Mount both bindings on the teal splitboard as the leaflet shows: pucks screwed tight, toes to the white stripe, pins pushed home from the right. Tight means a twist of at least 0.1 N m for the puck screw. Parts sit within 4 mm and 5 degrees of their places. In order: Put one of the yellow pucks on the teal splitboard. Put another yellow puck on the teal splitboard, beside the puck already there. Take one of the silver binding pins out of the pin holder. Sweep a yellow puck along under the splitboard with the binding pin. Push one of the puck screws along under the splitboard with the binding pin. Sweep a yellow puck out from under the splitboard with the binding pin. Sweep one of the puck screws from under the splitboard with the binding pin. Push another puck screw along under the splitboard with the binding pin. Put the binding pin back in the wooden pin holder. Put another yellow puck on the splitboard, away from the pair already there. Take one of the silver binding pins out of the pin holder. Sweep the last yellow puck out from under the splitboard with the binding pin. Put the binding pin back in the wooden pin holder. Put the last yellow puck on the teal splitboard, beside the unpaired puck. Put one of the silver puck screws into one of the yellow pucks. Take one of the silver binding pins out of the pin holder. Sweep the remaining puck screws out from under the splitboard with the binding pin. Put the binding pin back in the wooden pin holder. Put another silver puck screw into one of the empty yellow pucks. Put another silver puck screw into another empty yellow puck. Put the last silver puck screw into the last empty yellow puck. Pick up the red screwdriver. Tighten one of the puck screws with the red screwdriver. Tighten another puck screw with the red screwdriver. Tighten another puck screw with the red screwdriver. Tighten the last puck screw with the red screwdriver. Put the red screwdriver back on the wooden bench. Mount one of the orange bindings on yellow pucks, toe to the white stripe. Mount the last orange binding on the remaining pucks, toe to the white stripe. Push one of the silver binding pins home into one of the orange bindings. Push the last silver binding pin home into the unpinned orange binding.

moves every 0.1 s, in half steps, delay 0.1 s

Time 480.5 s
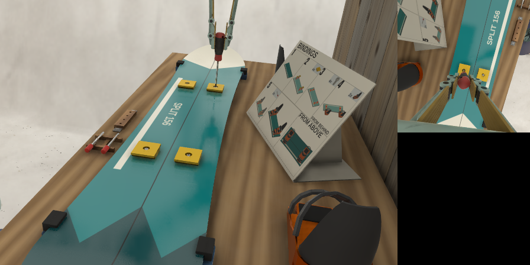C527 R521574583500600496401500515032e423451535

R504502499500556498500
R502502500500522498500
R500502500
hold
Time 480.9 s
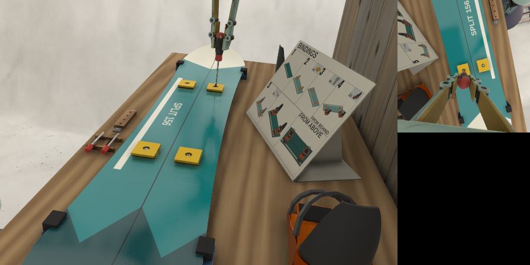C527 R522574583498600496416500553032e424453534

hold
R500494500500488500500
R500486500500472500500
R498484500500450500500
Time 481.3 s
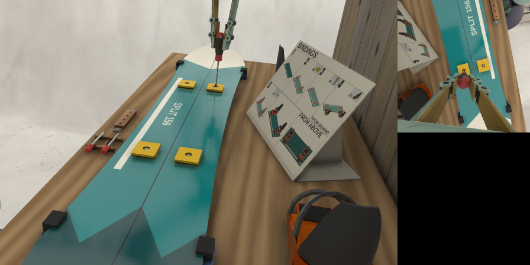C527 R522574583498600496414500551032e424452534

R496490501498430500500
R496498501498418500500
R494500501498416500500
R496500499500418500500
